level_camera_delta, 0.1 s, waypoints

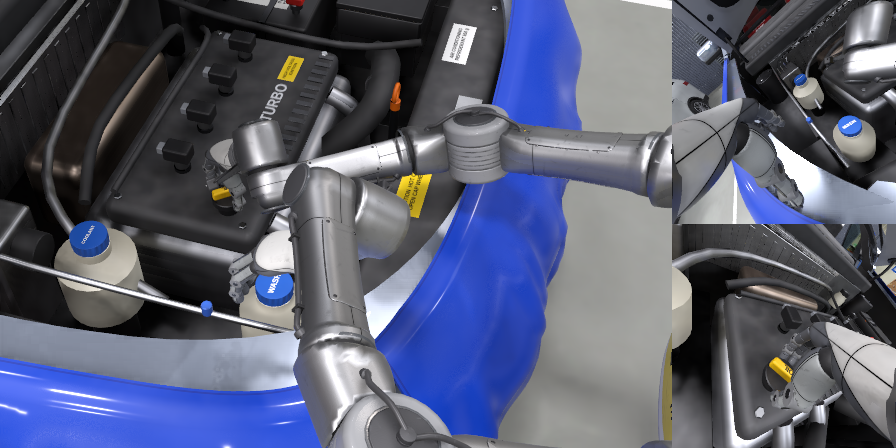R -177 1170 1064, 0 100 0, -54 0 84, 50, tips 14 20 134, 25 87 135, 6 86 135, -11 83 131. L -49 963 700, 0 100 0, 96 0 -28, 104, tips 9 10 133, 25 -112 135, 6 -113 135, -11 -113 131. Camera 2029, 1 76 65, 100 -1 0

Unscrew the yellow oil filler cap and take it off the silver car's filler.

R500500501500408500485t504544485i498472494m500484497r500497500 L500500501500500500500
